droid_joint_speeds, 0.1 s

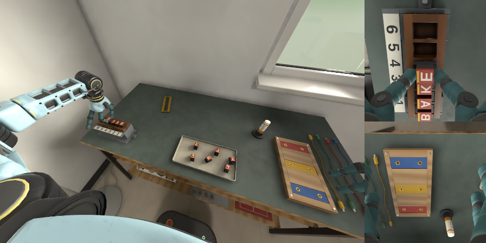R joints 33 111 -17 126 115 -94 -62, 325 -375 1053, 0 0 -100, 0 100 0, 112, tips 19 -66 131, 19 66 131, -19 66 131, -19 -66 131. L joints 76 83 -81 88 -104 85 6, 437 552 894, 0 21 -98, 100 -1 0, 112, tips 19 92 115, 19 -92 115, -19 -17 135, -19 16 135. Torso joints 664. Base. Head 17 48. Camera 128 24 1362, 64 20 -74, 30 -95 0

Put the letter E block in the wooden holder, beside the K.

[0.00, 0.00, 0.00, 0.00, 0.00, 0.00, 0.00, 0.00, 0.000, 0.000, 0.000, 0.000, 0.000, 0.000, 0.000, 0.000, 0.000, 0.000, 0.000, 0.000, -0.05, -0.01, -0.03, 0.00, -0.01, -0.07, 0.02, 0.00, 0.000, 0.000, 0.000, 0.000, 0.000, 0.000, 0.000, 0.000, 0.000, 0.000, 0.000, 0.000, 0.000, 0.000, 0.000, 0.00, 0.00, 0.00]
